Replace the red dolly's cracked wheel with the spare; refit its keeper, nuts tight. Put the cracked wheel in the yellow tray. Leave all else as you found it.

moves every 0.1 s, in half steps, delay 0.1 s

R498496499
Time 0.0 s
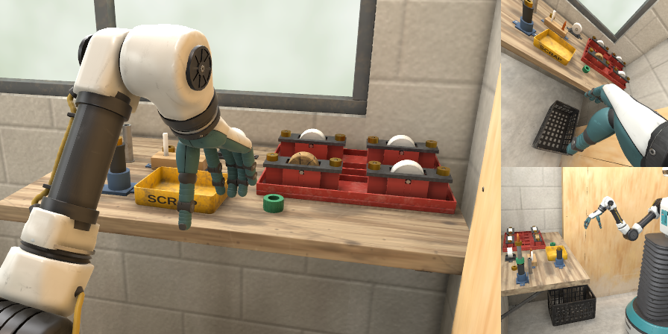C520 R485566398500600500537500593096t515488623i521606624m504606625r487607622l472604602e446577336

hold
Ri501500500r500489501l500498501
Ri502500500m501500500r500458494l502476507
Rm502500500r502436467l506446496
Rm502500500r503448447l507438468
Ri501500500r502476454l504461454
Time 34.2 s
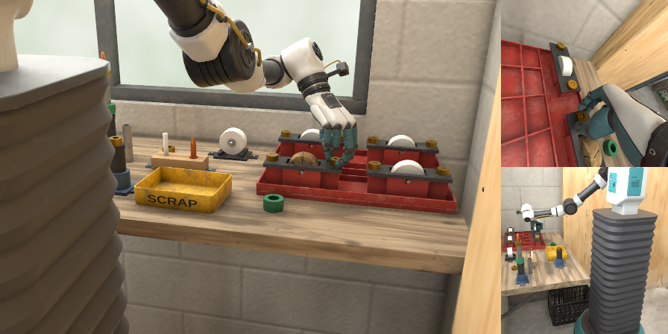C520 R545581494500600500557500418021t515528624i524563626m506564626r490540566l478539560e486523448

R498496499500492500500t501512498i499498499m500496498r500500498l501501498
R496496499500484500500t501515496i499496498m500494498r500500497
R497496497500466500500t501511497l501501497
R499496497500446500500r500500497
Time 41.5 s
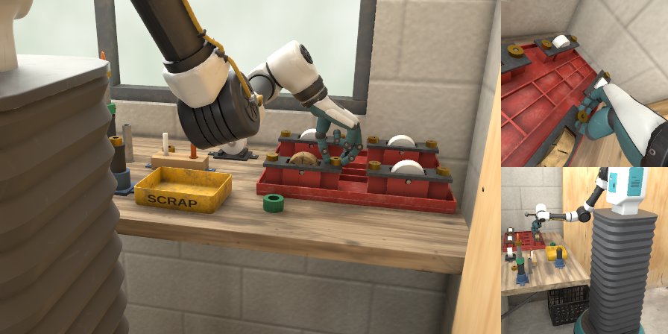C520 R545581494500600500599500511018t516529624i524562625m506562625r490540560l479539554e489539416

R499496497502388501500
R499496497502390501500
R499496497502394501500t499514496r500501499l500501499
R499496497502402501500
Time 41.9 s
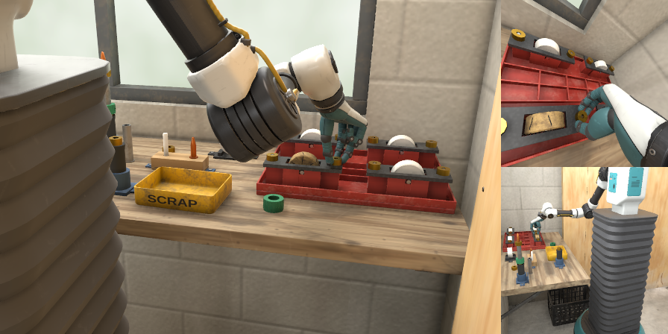C520 R545581494500600499566501575018t516530624i524563625m506562625r490541558l479540552e502535399

R501496498502408501500
R501496498501414503500r499501499l500501499
R501496498499416502500
R501496498499418502500
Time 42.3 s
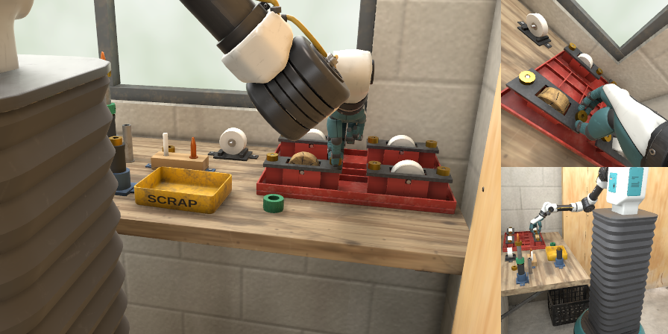C520 R545581493501600500515500599018t516530624i524563625m505563625r490541557l478541551e514525395

R501496498499414502500
R501496498499410502500
R501496498499412502500t498513496r500501499
R500496500499420502500
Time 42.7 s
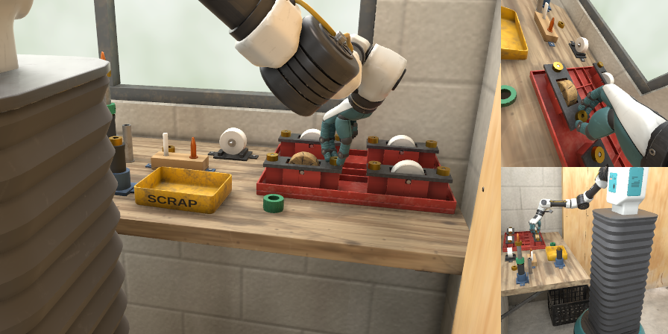C520 R545581493501600500453501588018t516530624i524563625m505563625r490542556l478542551e517521407

R498496499499438502500
R498496499499466502500
hold
hold
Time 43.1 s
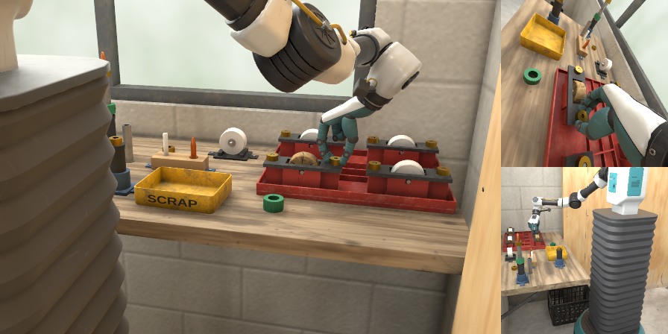C520 R545581493500600500421500562018t516530624i524563625m505563625r490543556l478542551e514517423

hold
R498494499500506500500t498507498i499496499m500496499
R498494499500514500500t501500500i500500501m500499500
R501494498500538500500t500498500i500502500m500502500
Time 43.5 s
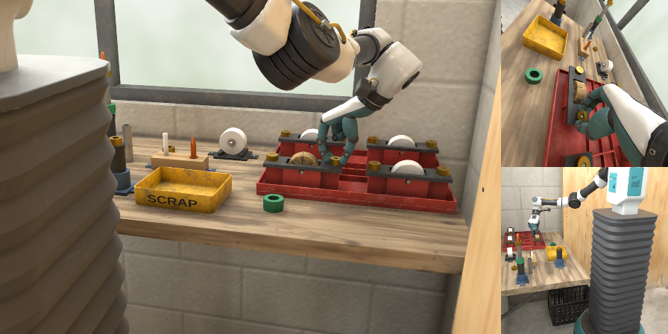C520 R545581493500600500421500561018t516530624i524563625m505563625r490543556l478542551e514517423

R501492498500564500500t500496500i500504500m500504500
R497494497500582500500t499495500i500506499m500507500r500499502l500499501
R497492497500588500500m500506500r500498506l501498505
R494494498500588500500m501503500r500499504l500499504
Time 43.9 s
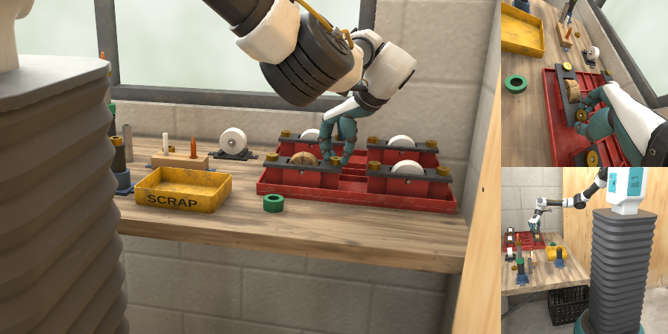C520 R546581493501600500447501585026t516526624i524568626m506567626r490543556l478542551e517520409

R494494500502586501500i500501500r500497504l501498504
R495496502502586501500r500499505l500499504
R497498501502586501500i500499500l501499504
R497498501500588500500l500501503
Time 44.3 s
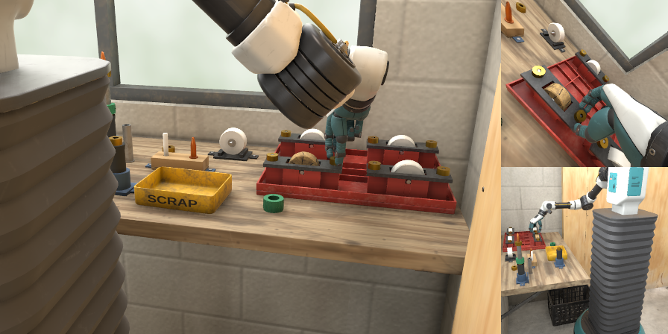C520 R545580493500600500502500600031t516524624i524570625m506570626r490540562l478539556e515524396

R498500499500594500500r500500502l501500502
R497498501500602500500
R497498501500608500500r500500501
R497498501498610499500
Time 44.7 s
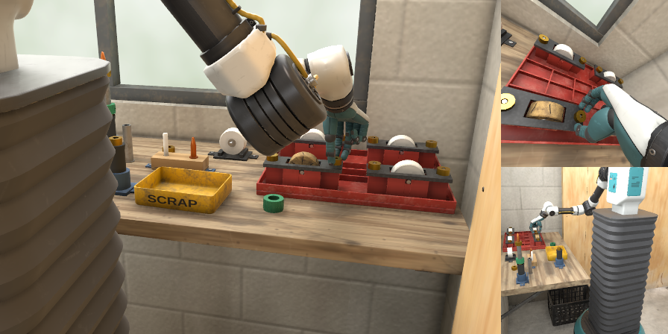C520 R545580493500600501560500580031t516524624i524569625m506570626r490540566l479539560e505533397

R500500500498612499500
R498500499497612501500
R498500499497612501500
R497498501496610501500
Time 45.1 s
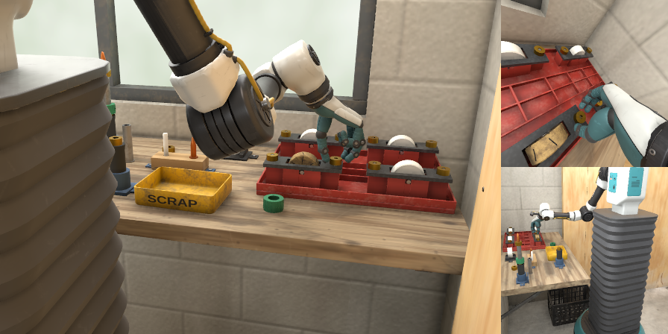C520 R545580493500600501598500520031t516524624i524569625m506570626r490540566l479539560e491540413

R496498501496610501500
R496498499497610501500
R496500499498602499500
R496498499498588499500
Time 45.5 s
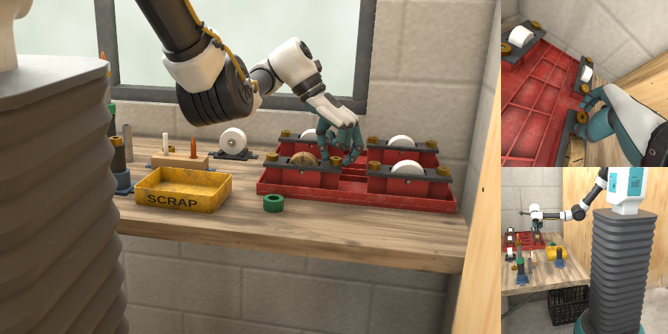C520 R546581494500600501586501449031t516524624i524569625m506570626r490540566l479539560e485533434

R494498498498562499500
R497494497
R498496495499508502500
hold
